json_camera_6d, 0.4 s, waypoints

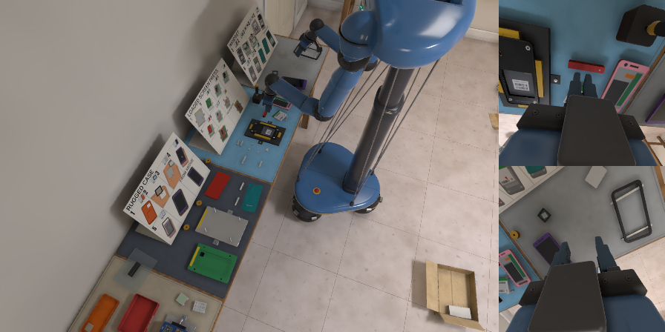R 297 -661 2004, -23 29 93, 65 -67 37, 50. L 106 -316 1915, -3 47 88, 37 -81 45, 9. Base. Camera 1518, -4 -52 -85
{"right": {"position": [0.297, -0.661, 2.004], "rotation": [-0.724, -0.689, 0.030, 0.650, -0.666, 0.367], "gripper": 0.050}, "left": {"position": [0.106, -0.316, 1.915], "rotation": [-0.927, -0.342, 0.151, 0.373, -0.811, 0.450], "gripper": 0.009}, "base": [0.000, 0.000, 0.000]}

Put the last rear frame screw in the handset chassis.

{"right": {"position": [0.298, -0.661, 2.004], "rotation": [-0.724, -0.690, 0.030, 0.650, -0.666, 0.367], "gripper": 0.050}, "left": {"position": [0.094, -0.348, 1.944], "rotation": [-0.928, -0.300, 0.222, 0.371, -0.799, 0.473], "gripper": 0.009}, "base": [0.000, 0.000, 0.000]}
